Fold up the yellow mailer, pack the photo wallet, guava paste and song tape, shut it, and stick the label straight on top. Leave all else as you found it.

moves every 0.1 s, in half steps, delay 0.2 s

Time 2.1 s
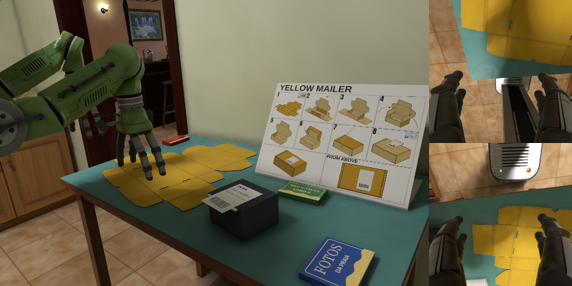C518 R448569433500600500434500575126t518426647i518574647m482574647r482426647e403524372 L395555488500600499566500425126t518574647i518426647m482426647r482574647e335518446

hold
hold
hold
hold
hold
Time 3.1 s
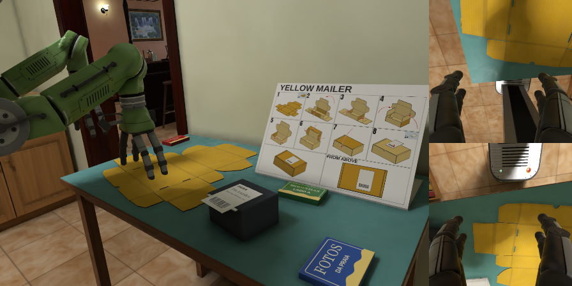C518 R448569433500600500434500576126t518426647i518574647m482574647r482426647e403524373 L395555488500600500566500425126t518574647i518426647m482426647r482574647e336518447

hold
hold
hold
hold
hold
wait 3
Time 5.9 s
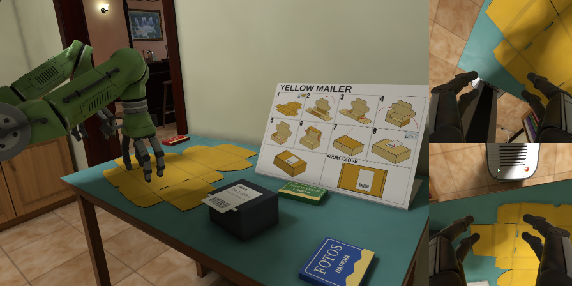C518 R448572434498600502436497577079t518449647i518543645m482543645r482457645e403527373 L397562492501600496600499492078t518551646i518457645m482457645r482543645e340526449

R501518503505504503500t500509492i500496493m500496493r500504493e498498499 L503520509497440501500t500491492i500504493m500504493r500496493e502506501
R501518503t500509489i500498497m500498497r500502497 L502518511498440499500t500491489i500503497m500503497r500497497e500504500
R501518503503502502500t500511488i500499499m500499499r500501499e498504499 L501518510498440499500t500489488e500506500
R500518504503502502500t500512497i500492497m500492497r500508497e500498500 L502520508497440501500t500489496i500508497m500508497r500492497e502506501
R501518503503502502500t500497503i500499500m500499500r500501500e498494499 L503520509496440502500t500503502i500501500m500501500r500499500e504508505
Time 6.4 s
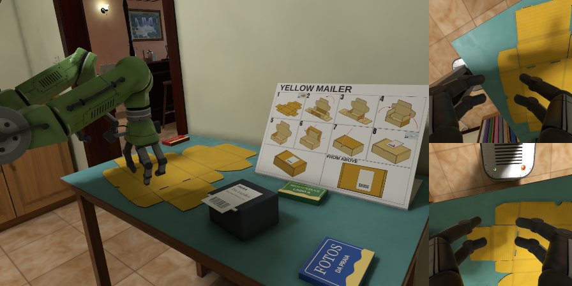C518 R449578435495600506438493578049t518466635i518531631m482531631r482469631e403528373 L398568495503600494586500552048t518534635i518469631m482469631r482531631e341528450

R501518503504502500500t500498499 L502520511496440502500t500502499
R501518503504504500500t500500495 L502520511496442502500t500500495i500497501m500497501r500503501
R501516503503504502500t500508496i500490496m500490496r500510496 L503520509495442504500t500492496i500510496m500510496r500490496
R501518503503502502500t500499500i500501500m500501500r500499500 L503520509495440504500t500501500i500499500m500499500r500501500
R501518503503502502500t500499499 L503522509495440504500t500501500
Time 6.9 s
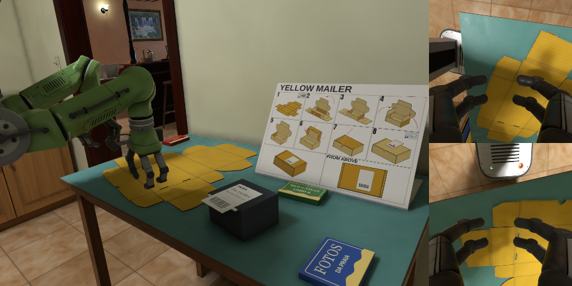C518 R449582436494599508440490580044t518469632i518529631m482529631r482471631e403529373 L399574498504600492550505587044t518531632i518471631m482471631r482529631e343532452

R501516503503502502500 L502520511495442504500
R500514500 L501520510495442504500t500499499
R500510500503500499500 L502520508496440502500
R500508500 L503520509496440502500
R498506499 L501520510495446504500
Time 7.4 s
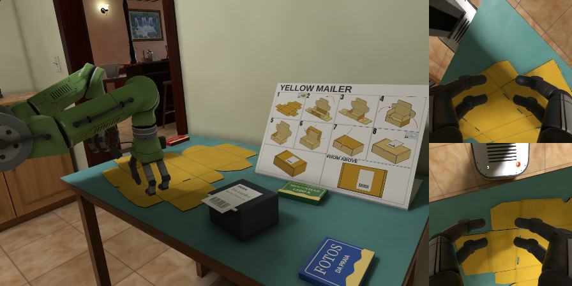C518 R450587437492599511442486580044t518470631i518530631m482530631r482470631e403531373 L400580501506599490489511599044t518530631i518470631m482470631r482530631e345538454

L500512504496466502500
R498500499 L500502500
hold
Re504528505
Re504526505
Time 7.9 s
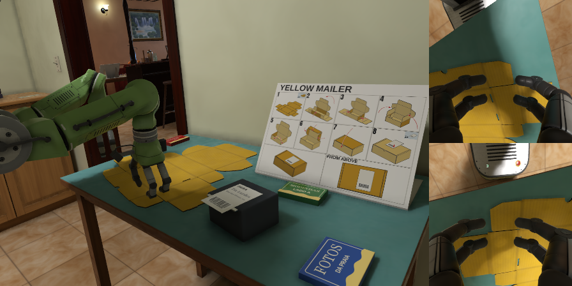C518 R450588437492599511442486580044t518470631i518530631m482530631r482470631e403531373 L401583503507599489464513592044t518530631i518470631m482470631r482530631e345541455

hold
L500500500500496500500
R498502499 L501510503499476502500
R498504499 L500520507496458502500
R498506499 L501528506496464502500
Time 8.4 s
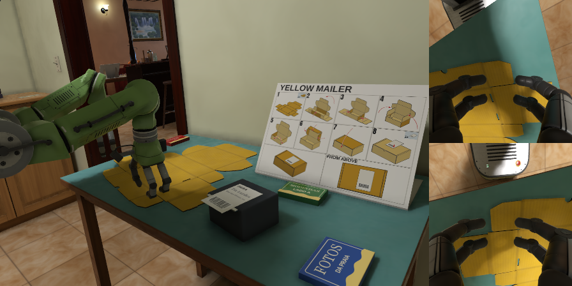C518 R450588437492599511442486580044t518470631i518530631m482530631r482470631e403533373 L401584503507599489457513589044t518530631i518470631m482470631r482530631e346541456

R499506497 L501528503500482500500
R499504497 L498518499500494500500
Re502512504 L497506498500498500500
L498498499
hold
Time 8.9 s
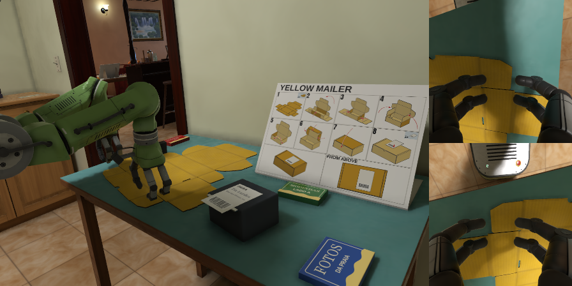C518 R450590437492599511442486580044t518470631i518530631m482530631r482470631e403534373 L401590504508599488442514580044t518530631i518470631m482470631r482530631e346544456

hold
hold
R497516501 L499516497
R496534502 L499534497
R496540502 L499540497
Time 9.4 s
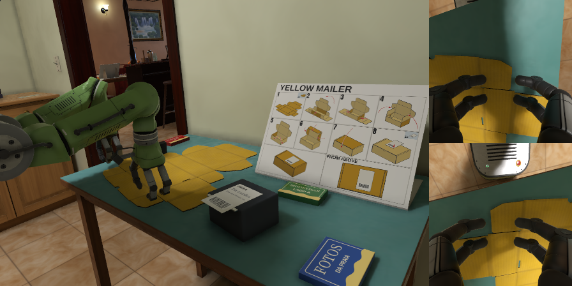C518 R450591437492599511442486580044t518470631i518530631m482530631r482470631e403535373 L401591504508599489442514580044t518530631i518470631m482470631r482530631e345545455

R496534502 L500536493
R490520508 L506520487
R487506513 L509504482
R489504510 L507502485
Rt500502501 Lt500499500
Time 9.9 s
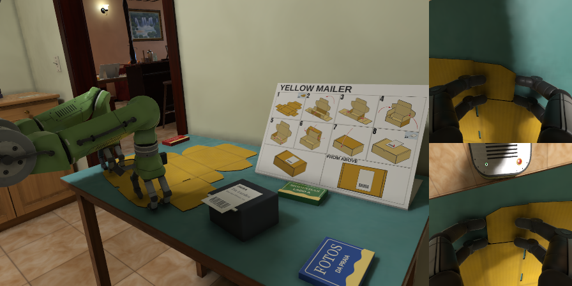C518 R448598439493599511442487580046t518468630i518530631m482530631r482469630e403537373 L402598502508599490442513580045t518531631i518470631m482470631r482531631e345547454

R495502504t500504500i500494498m500494498r500507498 L503500492t500497499i500505498m500505498r500494498
R495496504 L503496492t500496500i500506498m500506498r500492498
R493486503t500505500 L503486492
R492474505 L504474491t500495499
R492466509 L505466489
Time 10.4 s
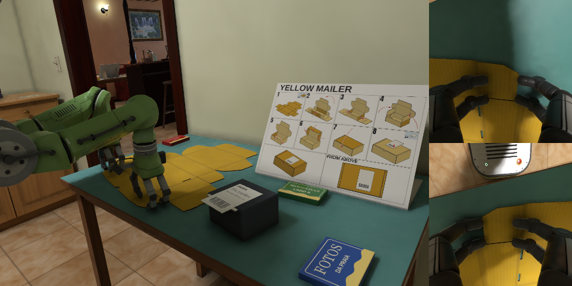C518 R448597440493599511442487580042t518467631i518525629m482525629r482467631e403537373 L403597502508599489442513580043t518534632i518475629m482475629r482533631e345547454

R490464512 L508464484
R486464515i500499500m500499500r500508498 L511466479i500501500m500501500
R485466516 L511470479
R492472505501500503500r500507498 L504474491r500493498
R508480491r500506499 L495480508i500499500m500499500
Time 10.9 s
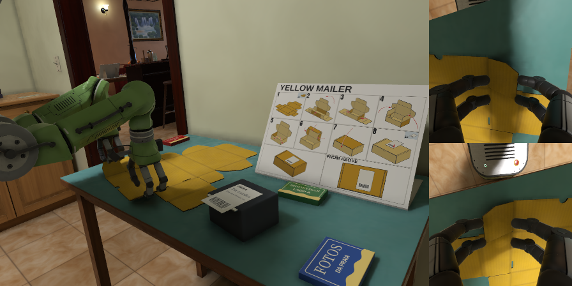C518 R446587442493599511442487580040t518467631i518524629m482524629r482468630e404535374 L404587499508599490442513580040t518532631i518476629m482476629r482531630e345544455

R533490486t500500499i500506502m500506502r500498501 L496490536t500500501i500493502m500493502r500502501
R556498486t500499500 L502500559t500501501
R575504487 L509504575t500501500
R586506484 L511506586
R589508484i500501500m500501500 L511506590
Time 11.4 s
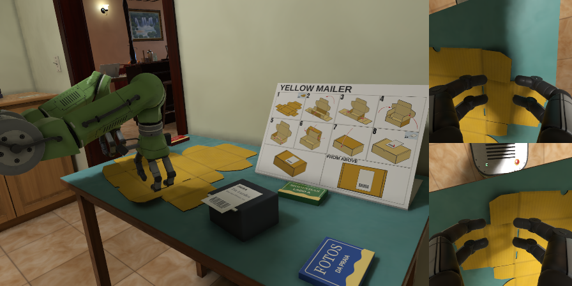C518 R457586439491599512442486580042t518470630i518529630m482529630r482471630e408534378 L405586511508599488442514580043t518530631i518470630m482470630r482529630e351542462

R589506484 L511506590
R585506483 L510506585
R576508485 L508508576
R548514488 L505512548
R520518494 L501518520
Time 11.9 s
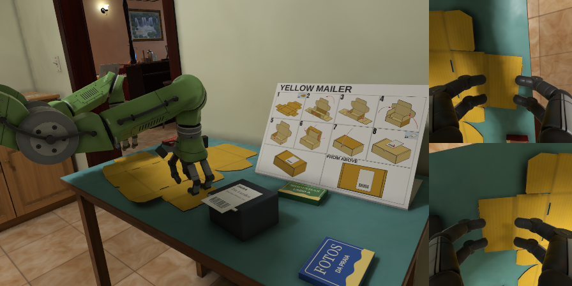C518 R481588435491599511442485580043t518470631i518530631m482530631r482470630e422532386 L408588534508599488442514580044t518530631i518470631m482470631r482530630e360538479

R502514497 L501512503
L498502499
hold
hold
R498514499 L501514498
